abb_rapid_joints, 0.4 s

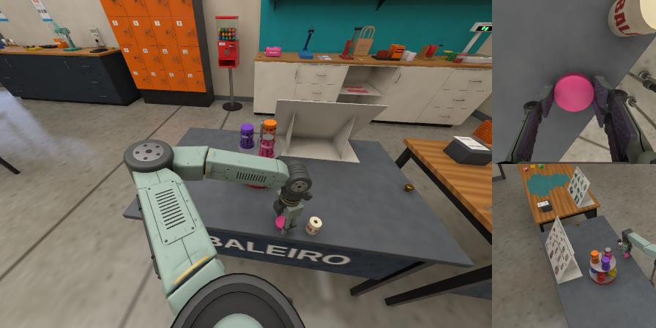R joints -35 100 97 133 87 78 -21, 530 -179 779, 0 0 -100, -97 -25 0, 52. Torso joints 619. Base. Camera 239 -9 1355, 73 -8 -68, -11 -99 0
MoveAbsJ [-35.1,99.9,96.7,132.8,87.2,78.4,-21.5], vmax, fine, tool0;
g_MoveTo 51.7;
Set_torso [619.3];
Set_base [0.0,0.0,0.0];

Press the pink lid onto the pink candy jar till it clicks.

MoveAbsJ [-37.6,105.0,86.1,128.9,76.0,83.6,-18.9], vmax, fine, tool0;
g_MoveTo 42.7;
